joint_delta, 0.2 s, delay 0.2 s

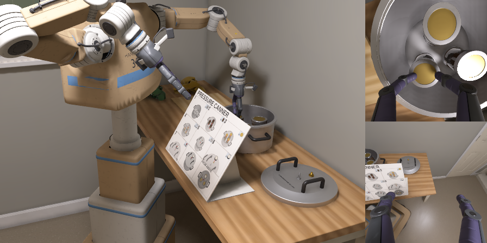R joints 17 107 23 141 -64 17 -142, 342 -340 466, 62 26 -74, 47 -88 8, 126, tips 0 -74 146, 0 74 147. L joints 90 48 -117 94 -61 -2 -110, 380 361 121, 2 -2 -100, 42 -91 2, 37, tips 0 26 144, 0 -27 145. Torso joints 656. Base. Camera 646 -1271 801, -28 87 -40, 95 31 1

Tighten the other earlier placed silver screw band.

R497504502498504501501500 L485487488484512496466535t500520504i500484505 T499 B500500500
